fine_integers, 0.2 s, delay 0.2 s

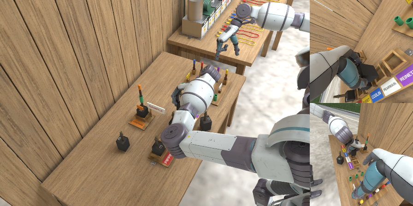R 548 -462 291, -26 22 -94, 65 76 0, 74, tips 22 -6 153, 21 122 155, 8 54 93. L 644 -120 131, -3 48 -88, -100 -6 0, 44, tips 21 -23 153, 30 -87 154, 5 -88 154. Base. Camera 150 735 1242, 42 -52 -74, -82 -57 -7
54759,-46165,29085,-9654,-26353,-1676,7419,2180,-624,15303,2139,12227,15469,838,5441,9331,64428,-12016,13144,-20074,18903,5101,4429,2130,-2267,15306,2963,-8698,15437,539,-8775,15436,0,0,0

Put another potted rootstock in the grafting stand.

54739,-46120,29100,-9657,-26350,-1673,7403,2183,-611,15306,2150,12250,15471,840,5443,9344,64457,-12012,12503,-20060,18960,5027,2981,2265,-4664,14805,2927,-7055,15037,573,-7966,15215,0,2,-2
